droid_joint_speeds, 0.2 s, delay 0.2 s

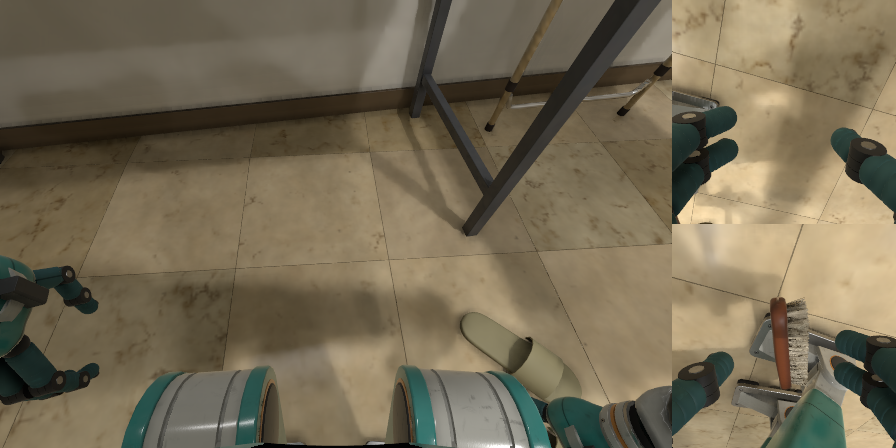R joints 42 58 -90 91 20 -17 -120, 113 -247 196, -13 33 -93, -91 -41 -2, 65, tips 0 -42 146, 12 41 147, -12 41 147. L joints 50 78 -79 129 25 -58 -77, 227 290 357, -1 0 -100, 96 29 -1, 60, tips 0 39 146, 12 -38 147, -12 -38 147. Torso joints 199. Base. Head 0 57. Camera 153 0 709, 54 0 -84, 0 -100 0

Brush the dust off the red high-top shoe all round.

[0.14, -0.20, -0.29, -0.35, 0.16, 0.34, 0.03, 0.48, 0.000, 0.000, 0.000, 0.000, 0.000, 0.000, 0.000, 0.000, 0.000, 0.00, 0.00, 0.00, 0.00, 0.00, 0.00, 0.00, 0.52, 0.000, 0.000, 0.000, 0.000, 0.000, 0.000, 0.000, 0.000, 0.000, 0.000, 0.000, 0.000, 0.00, 0.00, 0.00]
